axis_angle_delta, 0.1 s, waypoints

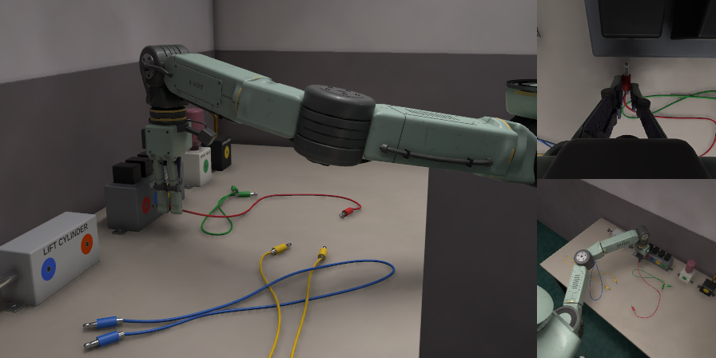R 840 30 53, 0 0 -100, 0 -100 0, 11. Base. Camera 408 936 380, 26 -93 -28, -96 -27 0

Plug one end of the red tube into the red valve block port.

position: 0.6 -0.2 0.0; rotation: 0.01 -0.04 -1.00 0.5; gripper: 0.0
base: 0.1 -0.1 0.0
